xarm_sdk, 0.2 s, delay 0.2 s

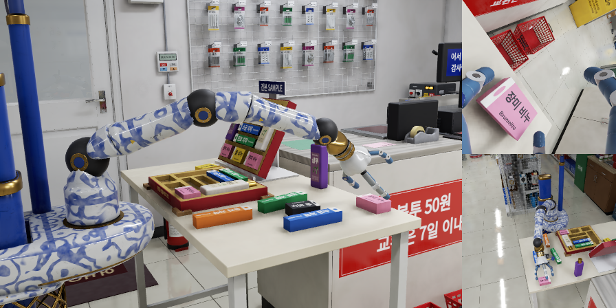R 817 -273 84, 76 0 -64, 31 -87 37, 123, tips 0 -69 146, 60 35 147, -60 35 147. Base. Camera -122 -1211 436, 44 88 -20, 89 -45 -3
arm.set_servo_cartesian([817.5, -273.1, 83.7, 149.9, -41.9, 40.8])
arm.set_gripper_position(735)
arm.move_thumb(0.0, -69.2, 146.4)
arm.move_index(60.2, 34.9, 146.9)
arm.move_middle(-60.0, 34.9, 146.9)
base.move(0.0, 0.0, 0.0)

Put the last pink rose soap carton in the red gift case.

arm.set_servo_cartesian([815.8, -276.7, 70.6, 149.8, -41.9, 40.4])
arm.set_gripper_position(739)
arm.move_middle(-60.2, 35.1, 146.8)
